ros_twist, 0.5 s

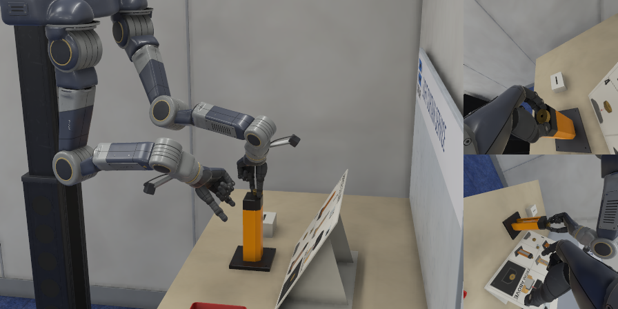R 450 -191 262, 64 0 -77, 0 100 0, 60, tips 15 -4 125, 15 98 125, 6 43 74, -10 41 66, -22 39 60. L 485 68 222, 0 1 -100, 36 -93 -1, 22, tips 15 -28 124, 24 -66 125, 6 -65 125, -10 -41 63, -21 -39 57. Base. Camera 773 -1722 871, -19 94 -29, 98 19 -1

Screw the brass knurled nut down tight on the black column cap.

right_twist: {linear: {x: 0.000, y: 0.000, z: 0.000}, angular: {x: 0.00, y: 0.00, z: 0.00}}
right_gripper: {position: 0.060}
right_thumb: {thumb_x: 0.000, thumb_y: 0.000, thumb_z: 0.000}
right_index: {index_x: 0.000, index_y: 0.000, index_z: 0.000}
right_middle: {middle_x: 0.000, middle_y: 0.000, middle_z: 0.000}
right_ring: {ring_x: 0.000, ring_y: 0.000, ring_z: 0.000}
right_little: {little_x: 0.000, little_y: 0.000, little_z: 0.000}
left_twist: {linear: {x: 0.001, y: 0.002, z: -0.002}, angular: {x: 0.00, y: 0.01, z: -1.01}}
left_gripper: {position: 0.007}
left_thumb: {thumb_x: 0.000, thumb_y: -0.002, thumb_z: -0.001}
left_index: {index_x: 0.000, index_y: 0.000, index_z: 0.000}
left_middle: {middle_x: 0.000, middle_y: 0.003, middle_z: 0.000}
left_ring: {ring_x: 0.000, ring_y: 0.000, ring_z: -0.008}
left_little: {little_x: 0.000, little_y: -0.002, little_z: -0.008}
cmd_vel: {linear: {x: 0.000, y: 0.000}, angular: {z: 0.000}}
